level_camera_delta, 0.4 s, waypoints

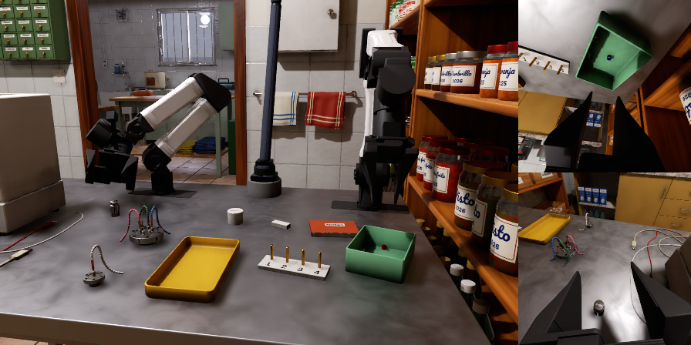R -370 220 931, 6 34 -94, -96 -22 -14, 75. L 230 219 698, -11 88 -46, 98 1 -21, 36. Camera 342, 0 24 97, 100 0 0

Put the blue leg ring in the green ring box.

R500500500 L501496507501500500500
